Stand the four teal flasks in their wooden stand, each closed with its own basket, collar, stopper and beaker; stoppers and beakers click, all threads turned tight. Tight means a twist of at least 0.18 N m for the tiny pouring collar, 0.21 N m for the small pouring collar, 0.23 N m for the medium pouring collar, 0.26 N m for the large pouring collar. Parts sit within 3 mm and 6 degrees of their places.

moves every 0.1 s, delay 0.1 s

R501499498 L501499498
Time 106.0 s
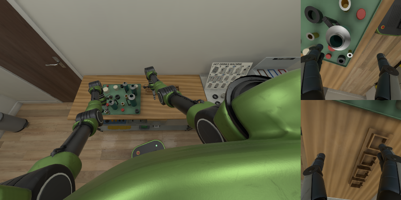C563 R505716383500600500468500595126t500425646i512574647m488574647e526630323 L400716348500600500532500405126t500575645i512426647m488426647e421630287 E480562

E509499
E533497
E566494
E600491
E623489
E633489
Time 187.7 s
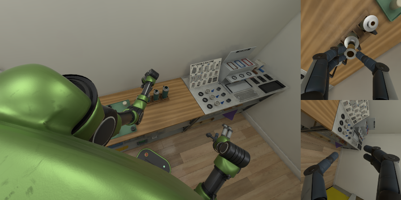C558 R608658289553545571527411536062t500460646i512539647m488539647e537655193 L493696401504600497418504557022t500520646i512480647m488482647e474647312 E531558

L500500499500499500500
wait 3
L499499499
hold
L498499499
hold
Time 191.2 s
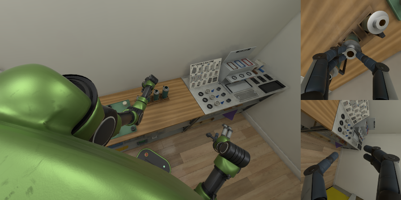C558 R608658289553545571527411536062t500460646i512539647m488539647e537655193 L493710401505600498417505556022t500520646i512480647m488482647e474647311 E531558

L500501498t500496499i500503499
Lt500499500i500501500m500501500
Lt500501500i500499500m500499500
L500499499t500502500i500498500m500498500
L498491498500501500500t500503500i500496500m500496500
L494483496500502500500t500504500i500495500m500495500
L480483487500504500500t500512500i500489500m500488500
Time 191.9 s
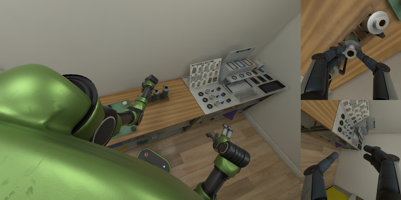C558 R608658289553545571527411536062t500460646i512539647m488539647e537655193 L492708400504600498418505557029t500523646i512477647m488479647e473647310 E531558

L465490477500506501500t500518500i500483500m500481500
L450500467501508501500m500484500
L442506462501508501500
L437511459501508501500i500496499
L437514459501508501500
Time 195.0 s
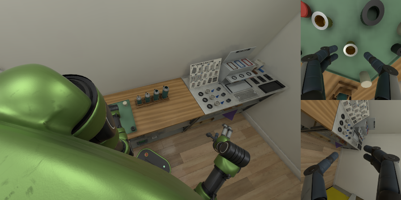C558 R608658289553545571527411536062t500460646i512539647m488539647e538655193 L415735353500600500435500576064t500541646i512460646m488461647e461658264 E531558

L500511500497500497500
L500512500t500495499i500505500m500505499
L500510500t500495499i500505500m500505499
L500506500t500495500i500505500m500505500
L500503499t500495500i500505500m500505500
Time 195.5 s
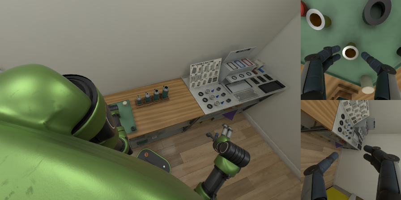C558 R608658289553545571527411536062t500460646i512539647m488539647e538655193 L415740353503600497435505576049t500534645i512467646m488468646e459658267 E531558

Lt500496500i500505500m500504500
Lt500495500i500505500m500505500
Lt500495500i500505500m500505500
Li500505500
Lt500495500i500505500m500505500
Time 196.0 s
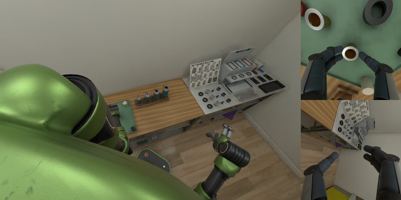C558 R608658289553545571527411536062t500460646i512539647m488539647e538655193 L415740353503600497435505576036t500527645i512474646m488474646e459658267 E531558

Lt500501500i500505500m500499500
L500498499t500498500i500501500m500501500
L501492499t500497499i500502499m500502499
L503485500i500501499
L513476503500503500500t500496499i500502499m500503499
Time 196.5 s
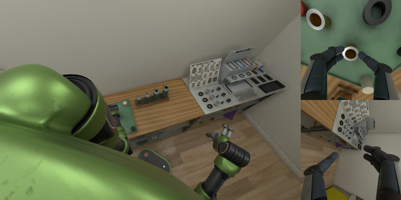C558 R608658289553545571527411536062t500460646i512539647m488539647e538655193 L415738353503600497435504576033t500526645i512476647m488475646e459658266 E531558

L526471506500506500500
L544467510500510500500
L558467514500513500500
L567468516500516499500
L570470517500517499500
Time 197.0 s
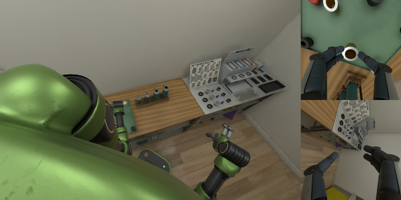C558 R608658289554545571527411536062t500460646i512539647m488539647e538655193 L431726358502600497445504583033t500526645i512476646m488475646e460658262 E531558

L571471518500518499500
L572472520500517499500
L572472522500516498500
L571472524500515498500
L570472527500514498500
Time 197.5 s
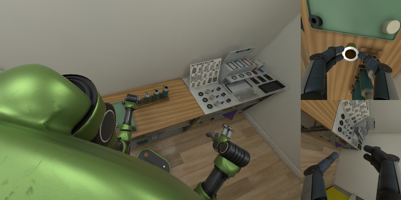C558 R608658289554545571527411536062t500460646i512539647m488539647e538655193 L465713367501600496469504595033t500526645i512476646m488475646e457658267 E531558

L569472529500513499500
L568473532500511499500
L566472535500509499500
L564473537500507499500
L563472539500506499500
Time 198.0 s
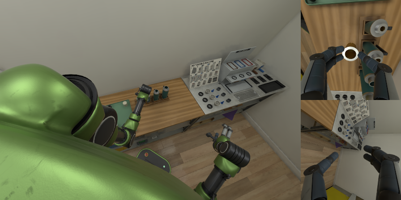C558 R608658289553545571527411536062t500460646i512539647m488539647e538655193 L494701381501600496485504599033t500526645i512476646m488475646e464656286 E531558

L562472541500504499500
L561472543500503500500
L560473544
L559474545501502500500
L558476545
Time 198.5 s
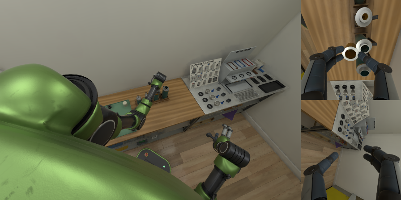C558 R608658289553545571527411536062t500460646i512539647m488539647e537655193 L521690399500600495490505599033t500526645i512476646m488475646e481646310 E531558

L556478543
L548486537
L538495529
L523504517
L510509507
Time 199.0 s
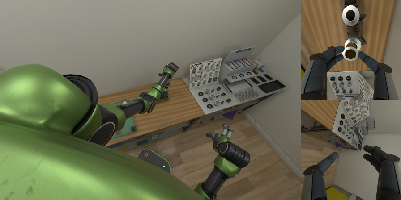C558 R608658289553545571527411536062t500460646i512539647m488539647e537655192 L541685414500600495490505599033t500526645i512476646m488475646e493631325 E531558

L501508501
L499505499
hold
L499501499
hold
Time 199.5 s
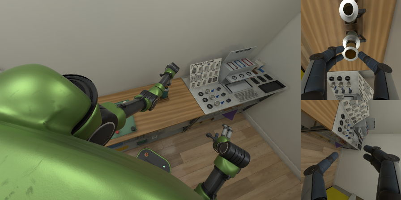C558 R608658289553545571527411536062t500460646i512539647m488539647e537655193 L542688415501600496490504599033t500526645i512476646m488475646e496628327 E531558

hold
hold
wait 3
L499499498
hold
hold
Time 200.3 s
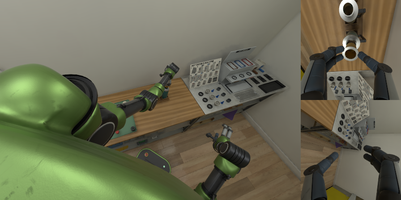C558 R608658289553545571527411536062t500460646i512539647m488539647e537655192 L542688415501600496490504599033t500526645i512476646m488475646e495628327 E531558

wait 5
L499498499
L499499499
L498502499
L498505498
L498508498
L499509499
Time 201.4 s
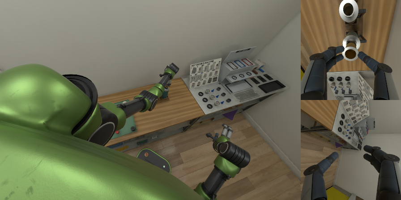C558 R608658289553545571527411536062t500460646i512539647m488539647e537655192 L542689415501600496490504599033t500526645i512476646m488475646e495628327 E531558

L499510499
L499510499
hold
L499503499
hold
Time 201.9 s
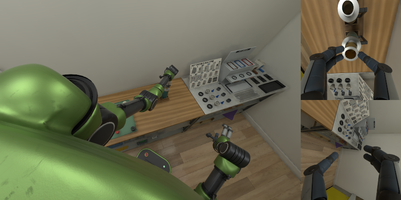C558 R608658289553545571527411536062t500460646i512539647m488539647e537655192 L542693415501600496490504599033t500526645i512476646m488475646e495628327 E531558

hold
hold
L499506499
L499513499
L499519499
L499518499
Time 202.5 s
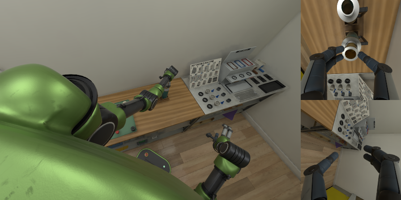C558 R608658289553545571527411536062t500460646i512539647m488539647e537655193 L542696415501600496490504599033t500526645i512476646m488475646e496627328 E531558

L500514499
L500509499
hold
L499501498
L499500498
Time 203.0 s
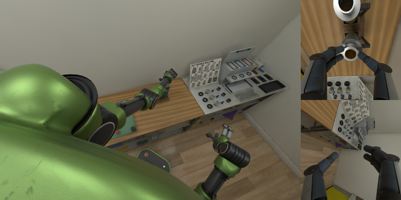C558 R608658289553545571527411536062t500460646i512539647m488539647e537655192 L542701415501600496490504599033t500526645i512476646m488475646e496626329 E531558

hold
hold
Lm500502500
L499500499t500499500i500501500m500501500
Lt500501500i500499500m500499500
Lt500502500i500497500m500498500
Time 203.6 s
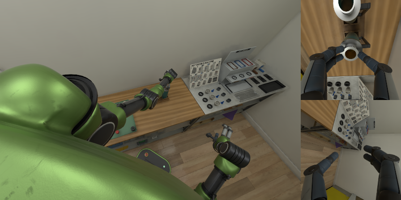C558 R608658289553545571527411536062t500460646i512539647m488539647e537655192 L542702415501600496490504599033t500526645i512476646m488475646e496626329 E531558

Lt500504500i500496500m500496500
Lt500504500i500495500m500495500
Lt500511500i500489500m500490500
Lt500509500
hold
